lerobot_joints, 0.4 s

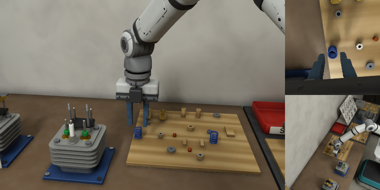R joints -38 48 81 0 51 38, 564 387 62, 0 0 -100, 0 -100 0, 31. Torso joints 534. Base. Camera -137 285 450, 91 12 -40, 13 -99 0
{"j1.pos": -37.6, "j2.pos": 47.7, "j3.pos": 80.7, "j4.pos": -0.3, "j5.pos": 51.5, "j6.pos": 37.8, "grip.pos": 28, "t1.pos": 534.4, "forward.pos": 0.0, "left.pos": 0.0, "turn_left.pos": 0.0}

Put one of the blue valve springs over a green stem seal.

{"j1.pos": -37.6, "j2.pos": 49.9, "j3.pos": 80.9, "j4.pos": -0.3, "j5.pos": 49.1, "j6.pos": 37.8, "grip.pos": 28, "t1.pos": 534.4, "forward.pos": -0.2, "left.pos": 0.0, "turn_left.pos": 0.0}
